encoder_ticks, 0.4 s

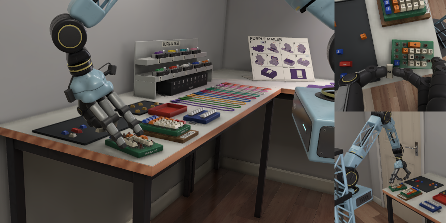R joints 8 42 18 103 -35 58 -118, 668 -14 43, -20 -32 -93, -86 50 2, 11, tips 0 -19 157, 30 111 168, 0 15 160, -30 110 168. Torso joints 454. Camera 286 900 340, 21 -95 -24, -97 -23 4
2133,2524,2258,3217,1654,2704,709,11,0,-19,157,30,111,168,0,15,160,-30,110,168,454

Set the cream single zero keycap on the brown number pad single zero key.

2122,2455,2269,3362,1666,2648,773,0,0,-18,157,30,110,168,0,12,159,-30,110,168,454
